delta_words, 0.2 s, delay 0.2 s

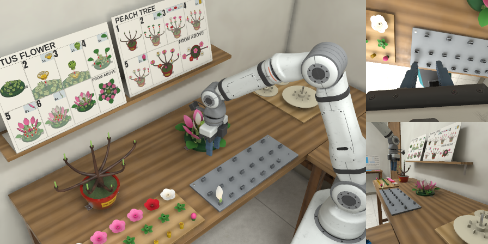R 112 1005 1090, 3 100 -3, 58 1 81, 36. Camera 1188, 0 63 78, 100 -1 0

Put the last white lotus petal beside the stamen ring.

R right 19 down 80 near 75 cw 14 tipright 1
